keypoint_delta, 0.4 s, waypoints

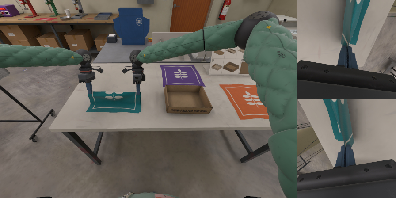R -63 492 542, -1 93 -38, 2 38 93, 2. L -371 493 548, -1 92 -38, -2 -38 -92, 2. Base. Head 0 45. Camera 588, 0 71 70, 100 0 0

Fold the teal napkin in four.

R502565568498473458498486462 L501565568499473458499486462 B500500500 E500499
